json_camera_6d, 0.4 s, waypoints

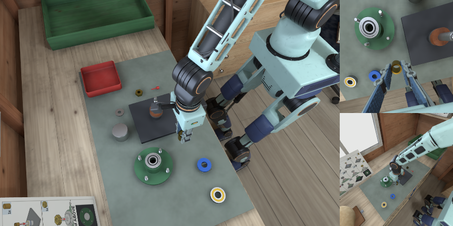R 42 67 720, -3 52 85, -36 -80 48, 27. Base. Camera 748, 3 -52 -85
{"arm": {"position": [0.042, 0.067, 0.720], "rotation": [-0.934, 0.292, -0.207, -0.357, -0.801, 0.480], "gripper": 0.027}, "base": [0.000, 0.000, 0.000]}

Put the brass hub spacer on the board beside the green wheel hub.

{"arm": {"position": [0.040, 0.093, 0.760], "rotation": [-0.932, 0.290, -0.217, -0.361, -0.799, 0.481], "gripper": 0.018}, "base": [0.000, 0.000, 0.001]}
